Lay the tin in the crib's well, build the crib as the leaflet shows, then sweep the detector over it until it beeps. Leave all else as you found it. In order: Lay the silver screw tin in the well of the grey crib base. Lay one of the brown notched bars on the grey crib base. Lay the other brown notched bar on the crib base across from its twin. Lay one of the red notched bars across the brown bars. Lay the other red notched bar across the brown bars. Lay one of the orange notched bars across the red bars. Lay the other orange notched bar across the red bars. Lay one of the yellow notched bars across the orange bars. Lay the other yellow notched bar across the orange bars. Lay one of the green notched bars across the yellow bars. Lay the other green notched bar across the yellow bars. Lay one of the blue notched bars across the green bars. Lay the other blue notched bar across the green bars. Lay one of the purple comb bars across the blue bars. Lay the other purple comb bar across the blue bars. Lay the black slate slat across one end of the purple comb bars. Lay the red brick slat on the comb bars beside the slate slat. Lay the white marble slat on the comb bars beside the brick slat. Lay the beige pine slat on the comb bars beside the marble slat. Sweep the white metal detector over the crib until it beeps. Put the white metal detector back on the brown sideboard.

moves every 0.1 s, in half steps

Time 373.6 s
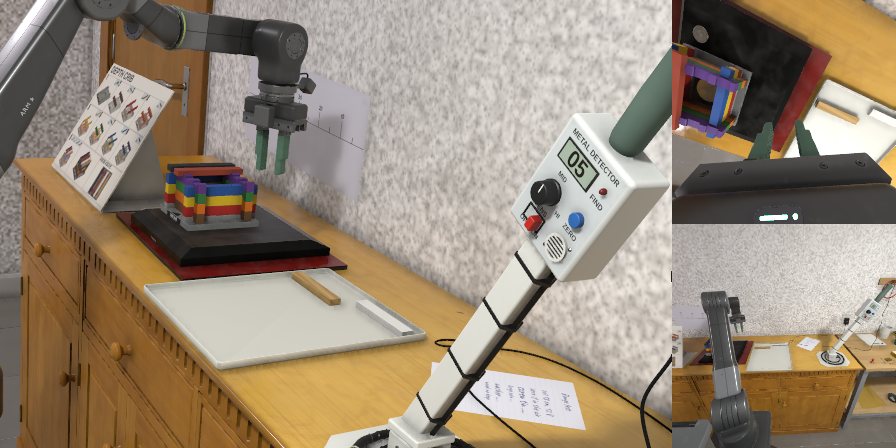C516 R483595658499600501588501452031e411517604

R585510402498454499500
R587514403498454499500
R587518403500454500500
R586522404500454500500
R585528406498454499500
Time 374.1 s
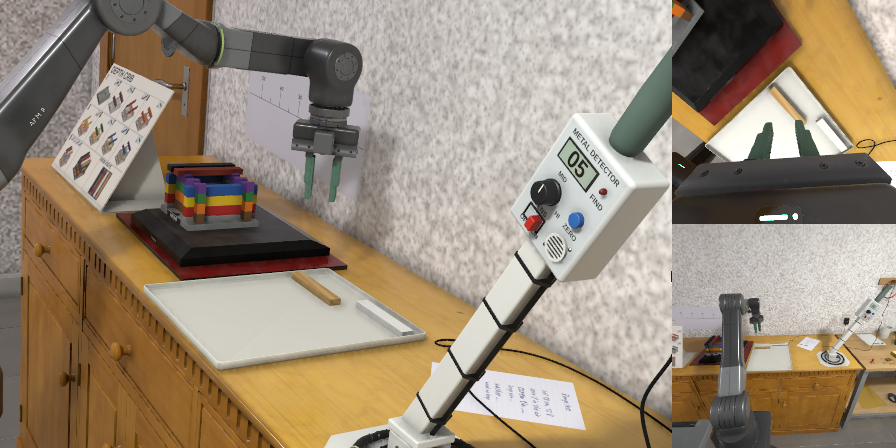C516 R507600632499600500600501494031e425521595

R582534406500454497500
R579542410501454498500
R577552413500454500500
R572564419498454499500
R559580432500460497500
